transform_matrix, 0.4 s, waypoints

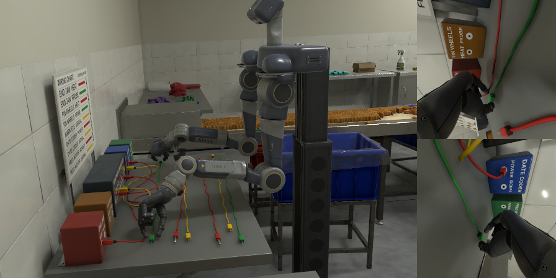R 513 -364 22, -1 -71 -70, 100 0 0, 11, tips 15 28 124, 15 66 125, 6 43 74, -10 40 66, -21 39 59. L 512 394 20, 0 71 -70, -100 0 0, 11, tips 15 -28 124, 15 -65 126, 6 -44 74, -10 -40 66, -22 -39 60. Base. Camera 406 1492 589, -7 -97 -25, -100 8 -5
right matrix: 0.001 1.000 -0.006 0.513 0.704 -0.005 -0.710 -0.364 -0.711 -0.003 -0.704 0.022; gripper: 0.011; thumb: 0.015 0.028 0.124; index: 0.015 0.066 0.125; middle: 0.006 0.043 0.074; ring: -0.010 0.040 0.066; little: -0.021 0.039 0.059
left matrix: 0.000 -1.000 0.003 0.512 -0.705 0.002 0.709 0.394 -0.709 -0.002 -0.705 0.020; gripper: 0.011; thumb: 0.015 -0.028 0.124; index: 0.015 -0.065 0.126; middle: 0.006 -0.044 0.074; ring: -0.010 -0.040 0.066; little: -0.022 -0.039 0.060
base: 0.000 0.000 0.000

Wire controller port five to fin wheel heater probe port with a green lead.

right matrix: 0.001 1.000 -0.004 0.513 0.704 -0.003 -0.710 -0.364 -0.710 -0.002 -0.704 0.016; gripper: 0.010; thumb: 0.015 0.030 0.124; index: 0.015 0.063 0.125
left matrix: 0.000 -1.000 0.004 0.513 -0.705 0.003 0.709 0.395 -0.709 -0.002 -0.705 0.014; gripper: 0.010; thumb: 0.015 -0.030 0.124; index: 0.015 -0.062 0.126; ring: -0.010 -0.040 0.065
